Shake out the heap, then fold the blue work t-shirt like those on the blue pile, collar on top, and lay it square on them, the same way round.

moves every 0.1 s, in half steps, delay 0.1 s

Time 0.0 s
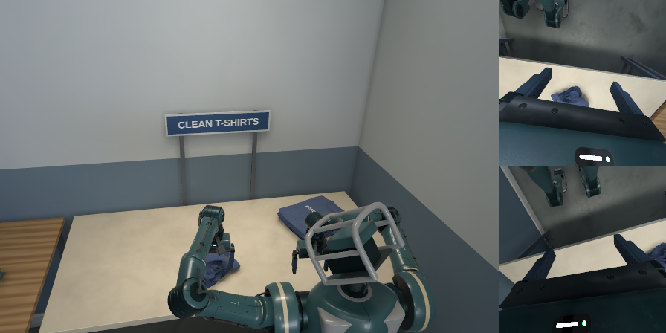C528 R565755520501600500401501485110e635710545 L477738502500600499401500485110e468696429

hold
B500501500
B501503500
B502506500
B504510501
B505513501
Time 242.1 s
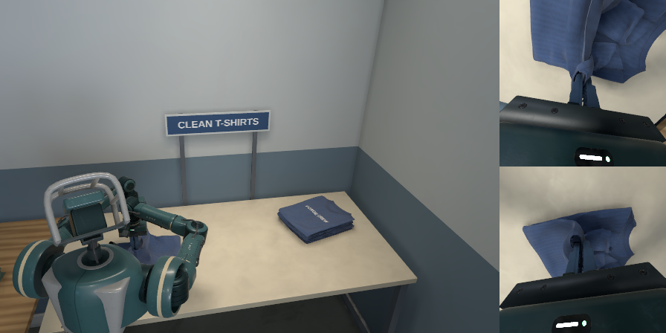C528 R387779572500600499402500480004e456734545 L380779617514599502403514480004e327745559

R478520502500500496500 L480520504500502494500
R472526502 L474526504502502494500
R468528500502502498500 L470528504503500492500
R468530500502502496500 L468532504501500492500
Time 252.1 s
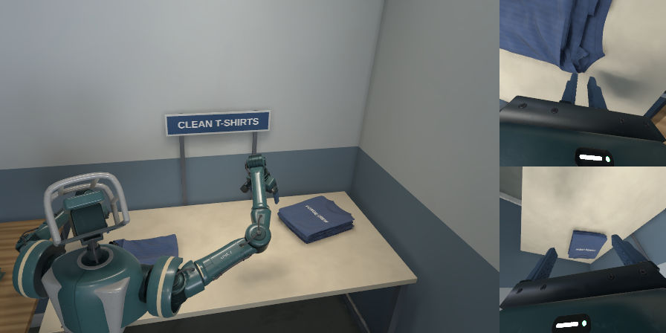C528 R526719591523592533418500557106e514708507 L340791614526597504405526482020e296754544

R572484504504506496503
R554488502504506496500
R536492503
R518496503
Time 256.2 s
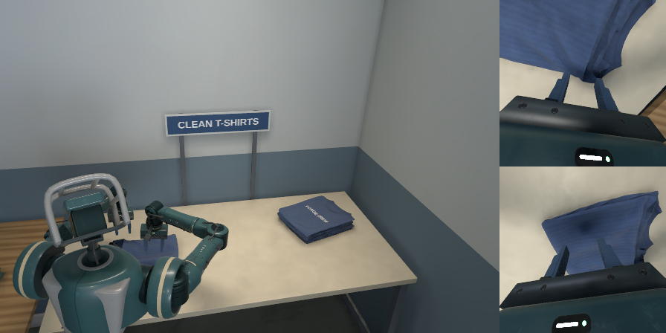C528 R403785577490600503402491484055e475734541 L361792616499600499404498473046e319751556

R421528490496486504500 L520506502500498506500
R433524491496488504500 L518504501
R448518492498492504500 L514504503500500504500
R464512493500494502500 L510502503
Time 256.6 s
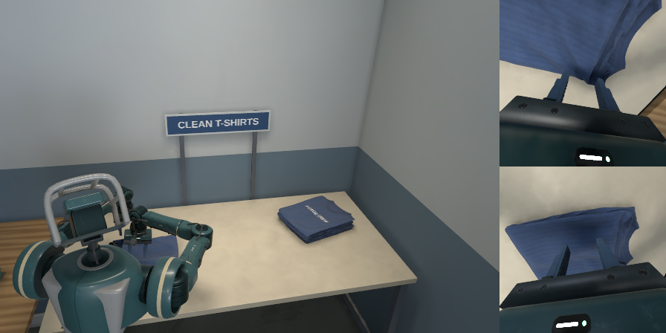C528 R386791575488599498404488475051e460738544 L366793616495600498404494472049e324750558

R482506497 L506500500
L502500500500498500500
hold
hold
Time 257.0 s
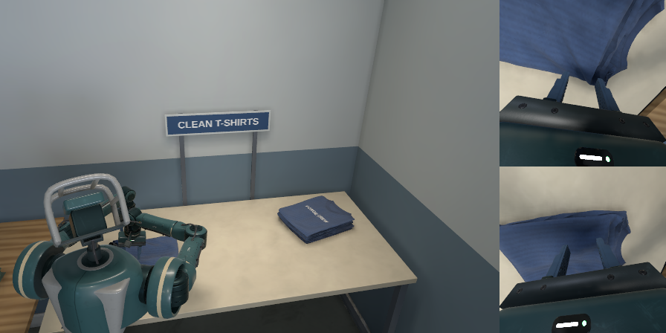C528 R381793574487599497405487472051e456738544 L367793616493600498404493472049e326750558

L500500500
hold
B501498499
B503493496
B506487492
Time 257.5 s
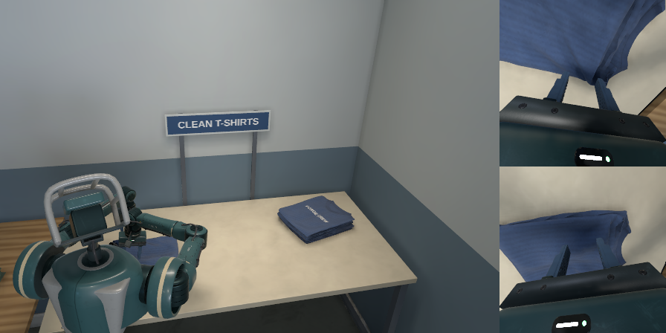C528 R381793574487599497405487472051e457738544 L368793617494600498404493472049e326750558

R502502500498500502500 B509480488
B512474485
R502500500 B514470483
B515467481
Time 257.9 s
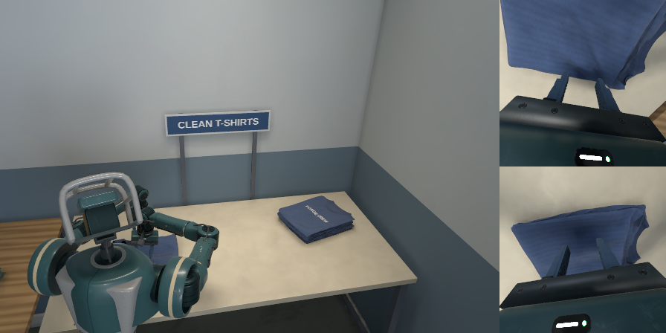C528 R396793577486599497404486476051e468739544 L384793620493600498403493476049e338750563

B515466480
B515467481
B514470483
B512473484
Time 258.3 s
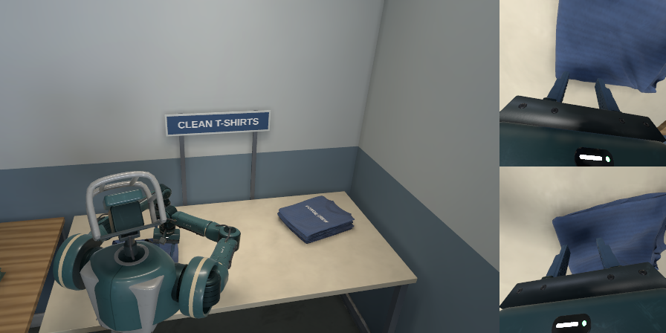C528 R418793581486599498403486482051e488739544 L408793625493600499402493481049e359750570

B510478487
B507485491
B504492495
hold
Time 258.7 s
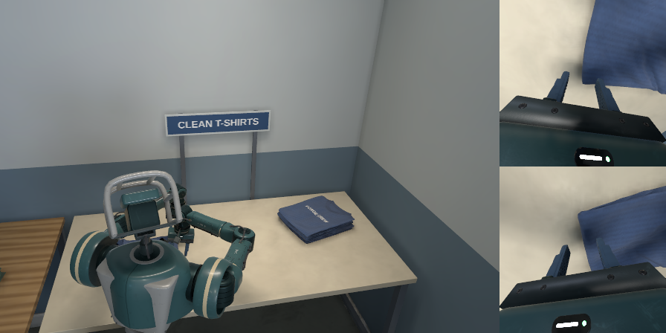C528 R431793583486599498402486485051e502739543 L423793626493600499401493485049e374750574

hold
hold
hold
hold
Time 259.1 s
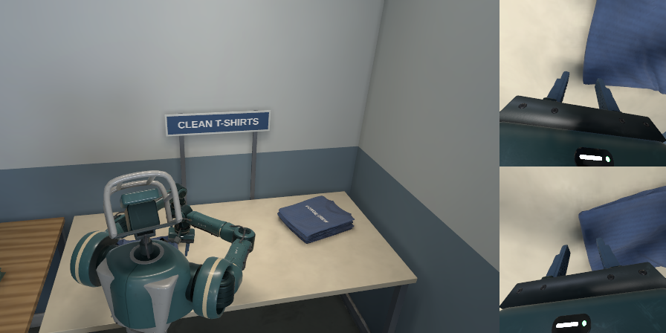C528 R431793583486599498402486485051e502739543 L423793627493600499401493485049e375750574

R496506500500500500497 L496506500500500502500
R492514499500500500495 L492514499500498504496
R488522499500500502500 L488522499500498506500
R486528499500500502497 L486530501500498506497
R488536497500500502500 L486536499497496508500
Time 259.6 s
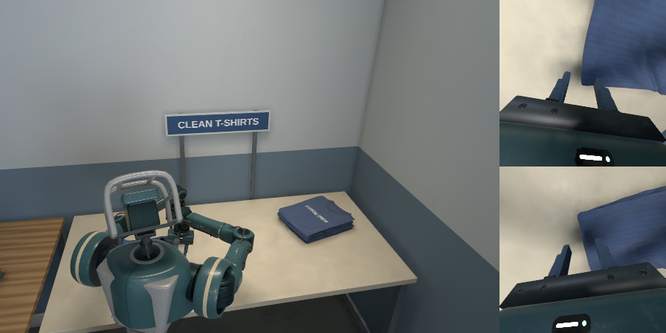C528 R430796582486599498402486485046e501740543 L422796626491600499402490484045e375751574

R490542497 L488542499497496510500
R494544500 L494544500
R498544500 L498544500
R500540500 L498540500500498502500
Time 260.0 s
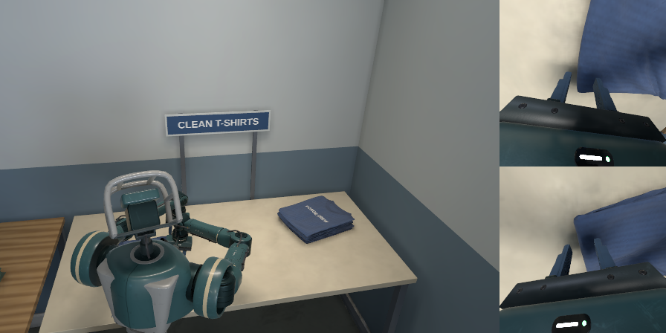C528 R428805582485599498402485485043e499745543 L420804626485599497403485482042e376753573

R500534500 L500534500
R500526500 L502526500
R500518500 L500518500
R500510500 L500510500
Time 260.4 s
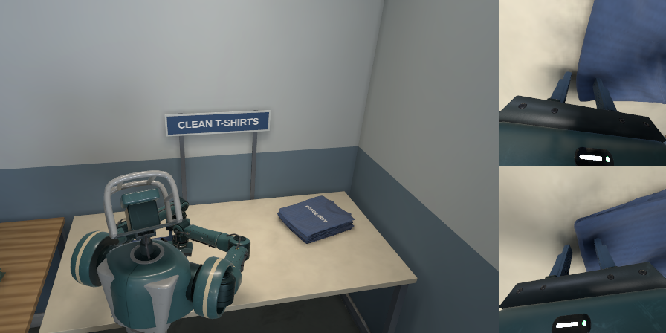C528 R428812582485599498402485485043e498748542 L419812626484599497403484481042e378756572

hold
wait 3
R500502500 L500502500
R500504500 L500504500
R500506500 L500506500
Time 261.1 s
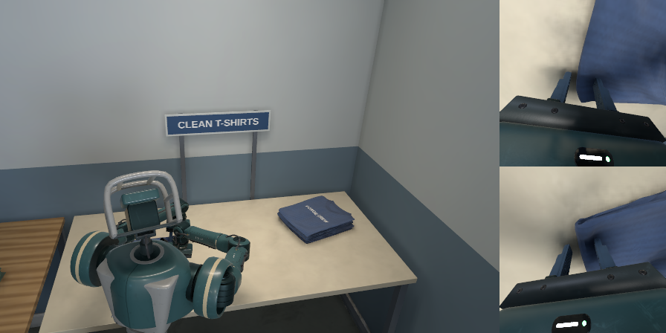C528 R428813582485599498402485485043e498749542 L419813626484599497403484481042e378757572

hold
R500504500500500500492 L500504500500502500492
hold
L500502500500500498500
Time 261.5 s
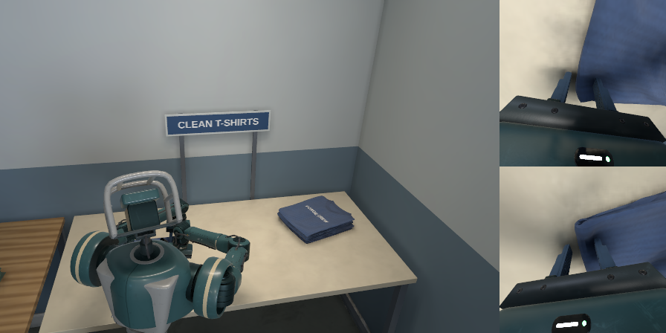C528 R428814582484599498402484485040e498749542 L419814626484599497403484482037e378757572

L500502502
R502504500500500500493 L500504502500500500493
hold
hold
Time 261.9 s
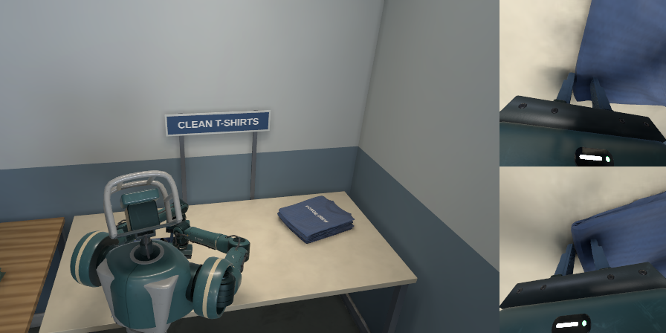C528 R427814582484599498402484485028e498749541 L419814626484599497403484482028e378757571

R502504502 L500504500
R502506502498500498492 L500506500500500500492
hold
hold
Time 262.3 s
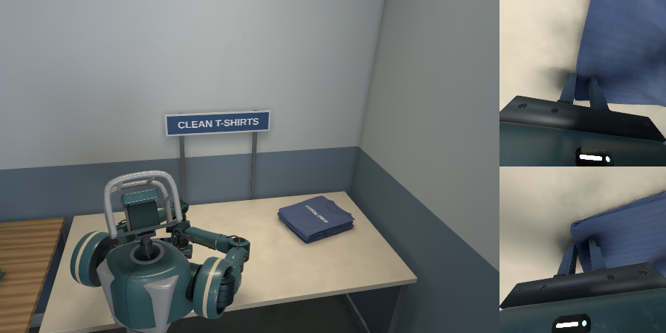C528 R427814582484599498402484485021e498750541 L419814626484599497403484482021e378757571

L500506500
R504508500500500500492 L500506500500500498492
L500508500
R504508500
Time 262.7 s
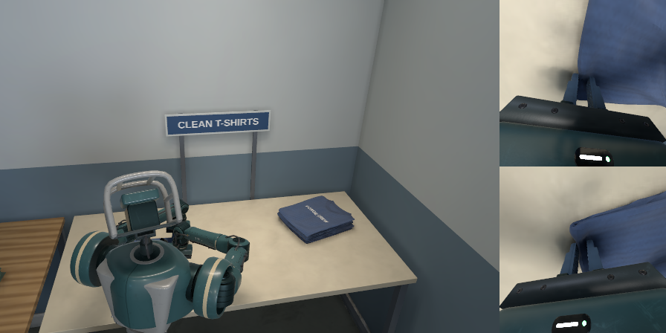C528 R427814582484599498403483485015e498750541 L420814626485599498403484482015e378757571

hold
R504506500500500498493 L498508500498500500493
hold
R504510500
